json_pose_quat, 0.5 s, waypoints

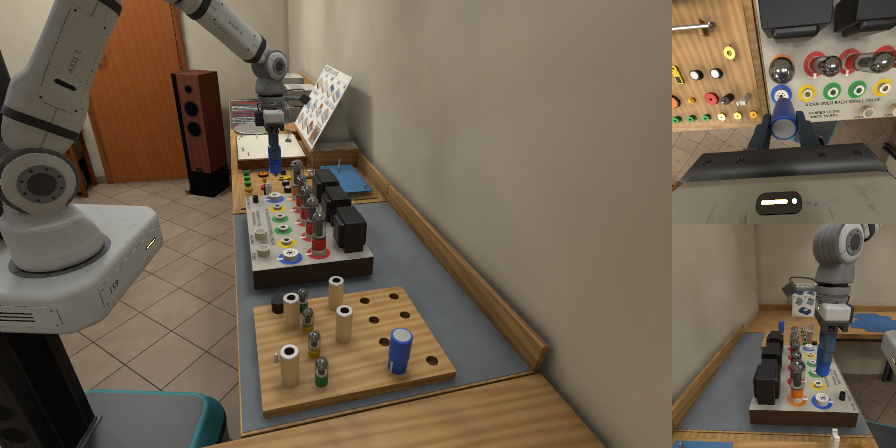R 414 388 203, 0 -1 -100, 28 -96 1, 34. Base. Camera 589 -606 532, 0 88 -48, 100 2 3
{"arm": {"position": [0.414, 0.388, 0.203], "rotation": [0.006, 0.990, 0.139, 0.000], "gripper": 0.034}, "base": [0.000, 0.000, 0.000]}

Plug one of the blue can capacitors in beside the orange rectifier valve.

{"arm": {"position": [0.411, 0.392, 0.173], "rotation": [0.004, 0.990, 0.139, 0.000], "gripper": 0.000}}
